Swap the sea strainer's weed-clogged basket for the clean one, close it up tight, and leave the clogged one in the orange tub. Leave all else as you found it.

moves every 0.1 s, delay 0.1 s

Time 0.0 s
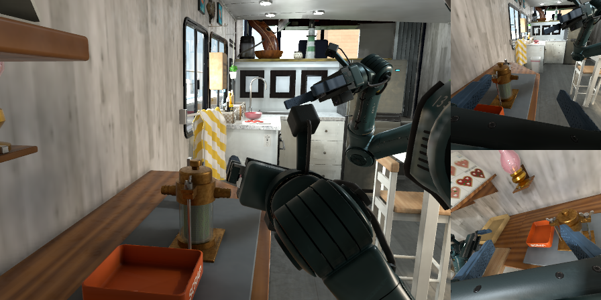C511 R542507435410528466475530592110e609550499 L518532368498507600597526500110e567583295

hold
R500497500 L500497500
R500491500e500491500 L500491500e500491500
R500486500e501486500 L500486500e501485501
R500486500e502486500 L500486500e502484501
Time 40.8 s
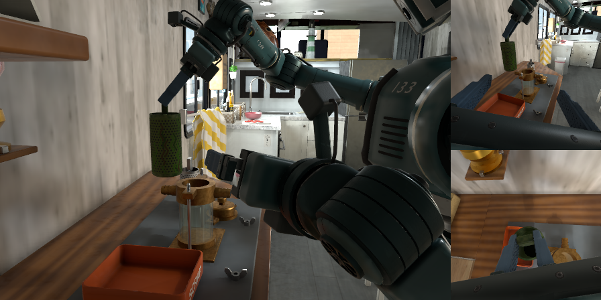C511 R469509418436576492487500599025e544492484 L510526355473507596593526525110e575578297

R482518456500485501500
R485528464499488500500
R490539477499493500500
R494547488
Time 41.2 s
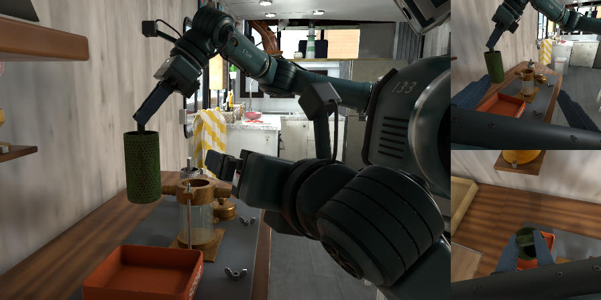C511 R462518401438576479469500595025e538497472 L510526355473507596593526525110e575578297

R498547496
R500543499
R501538500
R501531500
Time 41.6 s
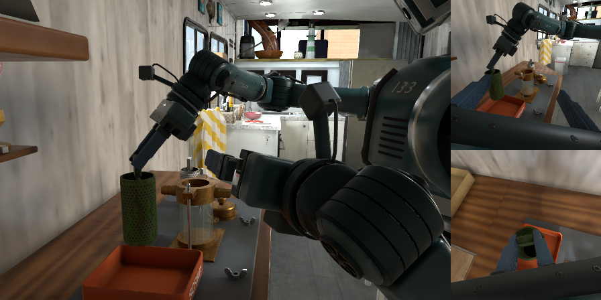C511 R461537399438576479468500595025e536507472 L510526355473507596593526524110e575578297

R501517500
R501506500
hold
hold
R500512500
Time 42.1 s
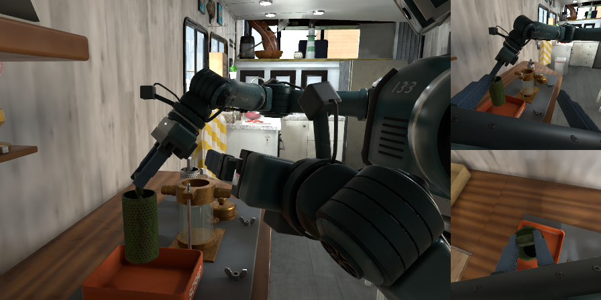C511 R461544399438576479468500595025e536511473 L510526355473507596593526524110e575578297

R500525500
R500531501
R500528501
R501523500
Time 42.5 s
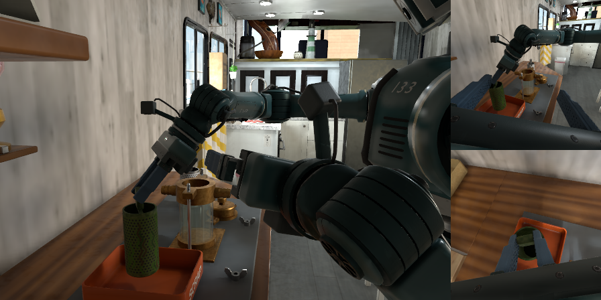C511 R461552399438576479468500595025e536516473 L509526355473507596593526524110e575578297

R500517500
R500511500
R500508500500500500519
hold
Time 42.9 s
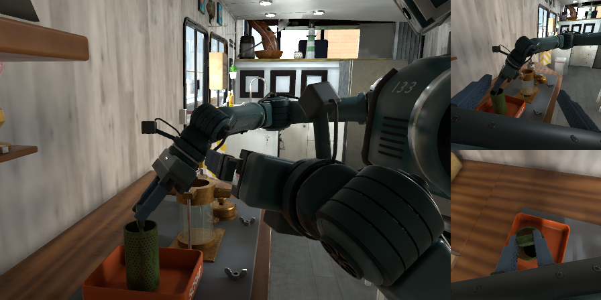C511 R461560399438576479468500595025e537520473 L509526355473507596593526524110e575578297

hold
R500500500
hold
hold
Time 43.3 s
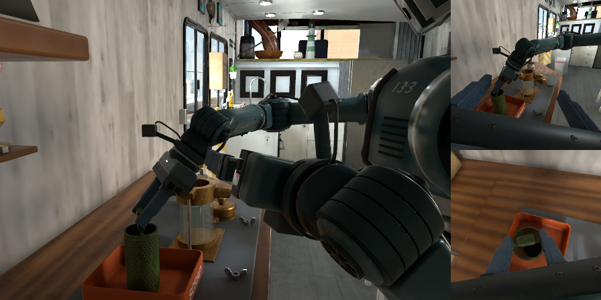C511 R461561399438576479468500595044e537521473 L510526355473507596593526524110e575578297

R507487503
R514475507
R517469519e507480525
R516472532e512482533
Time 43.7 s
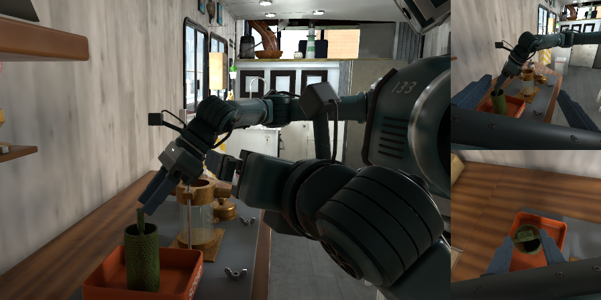C511 R465554401438576479468500595044e537518476 L510526355473507596593526524110e575578297

R512480544
R509487550
R507492552
R507492553
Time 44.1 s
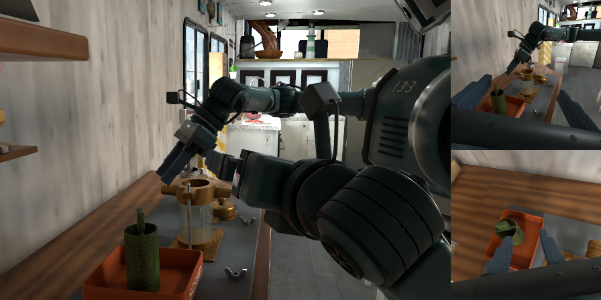C511 R470546420438575479468500595044e544513491 L510526355473507596593526524110e575577297

R507493553
R507494553
R507495552
R507497553
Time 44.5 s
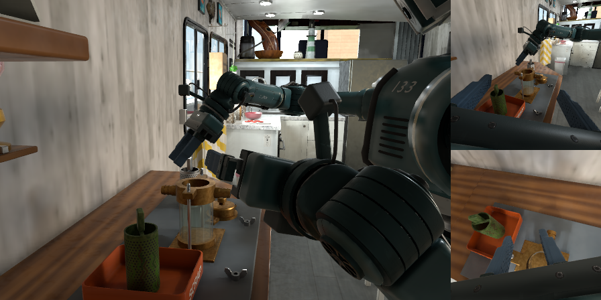C511 R474543442438575479468500595044e557513506 L510526355473507596593526524110e575577297

R507499553500506499500e530499525
R507500555500513499500e529497521
R507502555500516499500e526498517
R506503556501517500500e526500516
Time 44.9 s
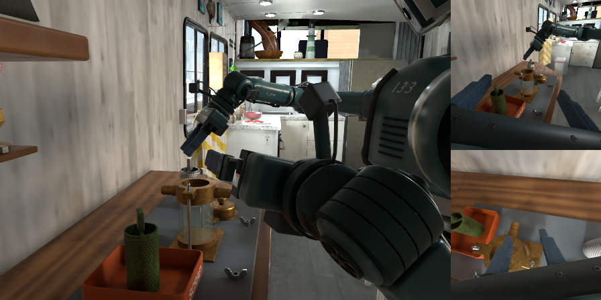C511 R478543465436576486479500598044e570513517 L510526355473507596593526524110e575578297

R506505557501518500500e524500513
R507506555500517499500
R507506555500517499500
R507507553500516500500
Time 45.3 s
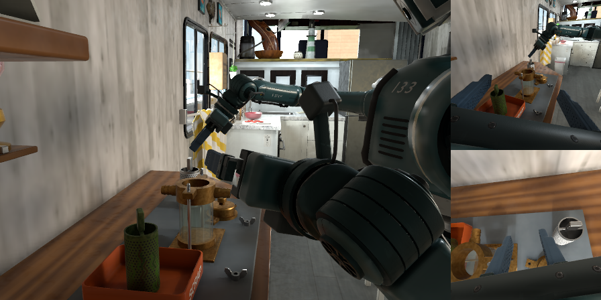C511 R481545489435576502504501600044e581513522 L510526355473507596593526524110e575578297

R505509548501515500500
R502512540501513500500
R497516525500508500500
R493519513
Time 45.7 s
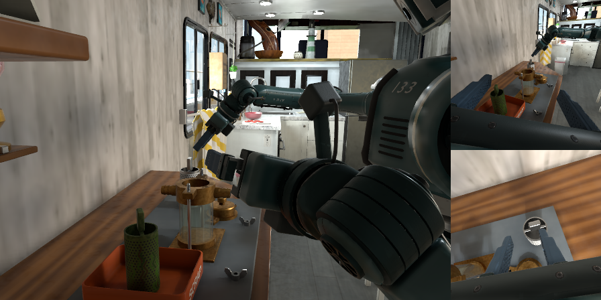C511 R484549508437576516524500597044e588515525 L510526355473507596593526524110e575578297

R494513505
hold
R500500500
hold
hold
